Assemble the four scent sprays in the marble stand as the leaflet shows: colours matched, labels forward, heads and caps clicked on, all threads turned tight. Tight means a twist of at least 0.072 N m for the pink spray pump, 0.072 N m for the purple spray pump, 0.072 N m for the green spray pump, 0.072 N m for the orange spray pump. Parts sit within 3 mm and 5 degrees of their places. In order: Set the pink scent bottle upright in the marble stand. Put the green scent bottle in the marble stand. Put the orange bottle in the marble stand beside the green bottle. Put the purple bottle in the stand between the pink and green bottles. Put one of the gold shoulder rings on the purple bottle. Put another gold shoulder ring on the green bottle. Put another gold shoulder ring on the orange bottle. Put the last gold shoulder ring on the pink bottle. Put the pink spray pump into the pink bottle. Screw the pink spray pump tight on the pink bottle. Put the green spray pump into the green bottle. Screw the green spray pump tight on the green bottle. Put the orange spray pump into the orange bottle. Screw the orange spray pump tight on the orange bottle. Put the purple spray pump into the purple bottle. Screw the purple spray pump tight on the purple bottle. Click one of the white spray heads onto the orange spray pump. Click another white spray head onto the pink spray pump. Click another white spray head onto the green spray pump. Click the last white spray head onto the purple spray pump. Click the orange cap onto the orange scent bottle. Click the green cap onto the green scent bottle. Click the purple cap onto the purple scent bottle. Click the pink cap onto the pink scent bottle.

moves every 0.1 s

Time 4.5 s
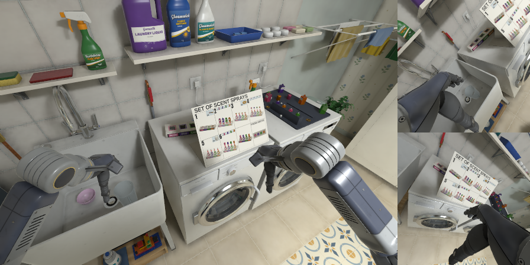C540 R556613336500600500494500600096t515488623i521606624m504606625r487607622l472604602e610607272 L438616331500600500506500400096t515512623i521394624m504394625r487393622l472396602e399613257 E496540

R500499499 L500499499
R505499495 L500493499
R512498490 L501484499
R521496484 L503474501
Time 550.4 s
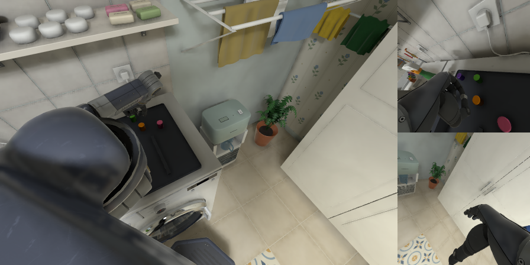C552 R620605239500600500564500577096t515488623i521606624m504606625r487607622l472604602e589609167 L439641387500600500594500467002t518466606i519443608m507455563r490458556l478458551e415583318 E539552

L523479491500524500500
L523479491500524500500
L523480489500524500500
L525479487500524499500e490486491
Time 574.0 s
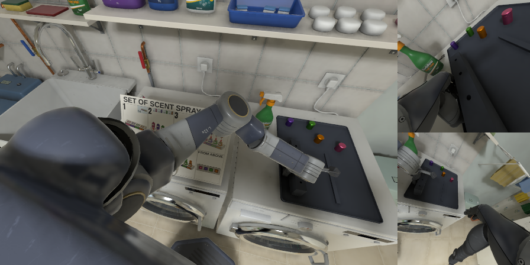C552 R620605239500600500564500577096t515488623i521606624m504606625r487607622l472604602e588609167 L595668336500600500478500402011t518472606i517434608m506457574r490460566l479461560e523578327 E539552

Li501505500
Lt500498500i500505500
Li500505500
Lt500498500i500505500
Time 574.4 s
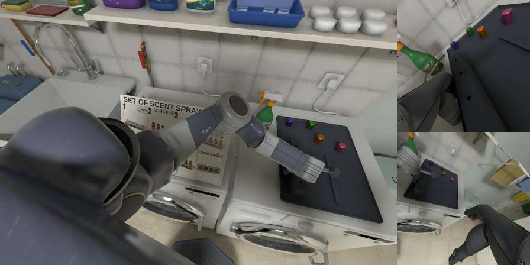C552 R620605239500600500564500577096t515488623i521606624m504606625r487607622l472604602e588609167 L595668336500600500478500402004t518467606i518441608m507457574r490460566l479461560e523578327 E539552

Li500501500
Lt500498498i500503498m500500499r500500499l500500499
Lt501495497i501506496m500500497r500500497l500500497
Lt501492496i502509495l501500497
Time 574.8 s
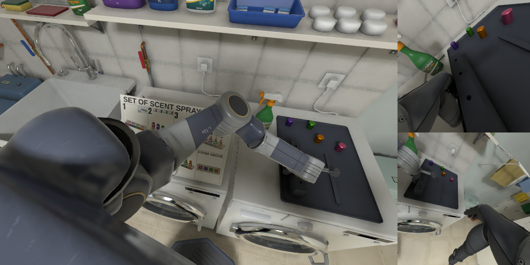C552 R620605239500600500564500577096t515488623i521606624m504606625r487607622l472604602e588609167 L595668336500600500478500402002t517466606i518443607m507457573r490460565l478461559e523578327 E539552

Lm500500497r500500497
Lt501491497i502509496m500500497r500500497l501499497
L498497500m500500497r500500497
L498493500m500500497r500500497
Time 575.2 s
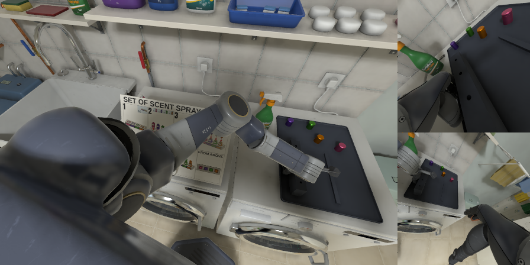C552 R620605239500600500564500577096t515488623i521606624m504606625r487607622l472604602e588609167 L595668336500600500478500402001t518466606i519443608m507457569r490460561l479460555e522578327 E539552

L497486502500499500500t501491496i501509495m500500497r500500497l500500498
L495478503500498500500
L489471508500494500500m500500497r500499498l500500498e492482512
L482465514500490500500e489478515
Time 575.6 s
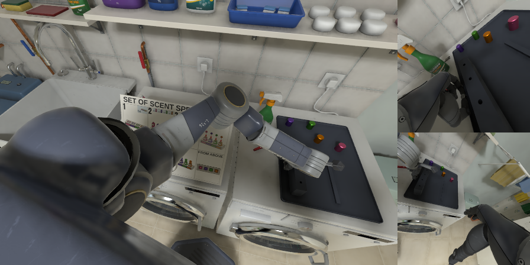C552 R620605239500600500564500577096t515488623i521606624m504606625r487607622l472604602e588609167 L593659338500600500483500402001t518466606i519443608m507457566r491460558l479460553e520573331 E539552

L476462520500487500500e485478517
L471462525500484500500m500499498r499499499l500499499e480479518
L467464528499482500500e479481517
L466466528499482500500e476481516
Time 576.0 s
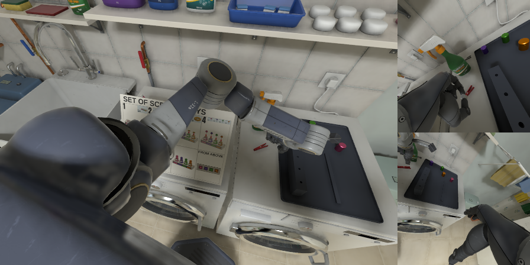C552 R620605239500600500564500577096t515488623i521606624m504606625r487607622l472604602e588609167 L581643348500600500506500400002t518466606i519443608m507456563r490459557l479459552e512563339 E539552

L464468529500482500500m500499499r500499499l500499499e477482514
L463470530500482501500e476484512
L462472531500483501500e475486511
L461475532500485500500e471488511
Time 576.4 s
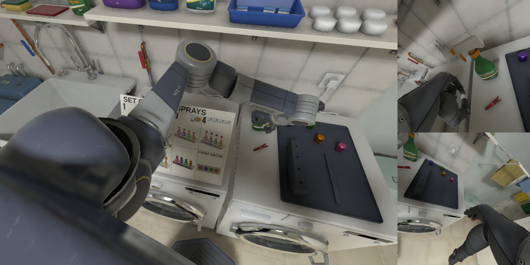C552 R620605238500600500564500577096t515488623i521606624m504606625r487607622l472604602e588609167 L566630362500600500532500405002t518466606i519443608m507455562r490458556l478458551e500556345 E539552

L460479532500487500500e468488510
L458482533500489500500e468487508
L457487533500492501500e467489506
L456491533500494501500e465493505
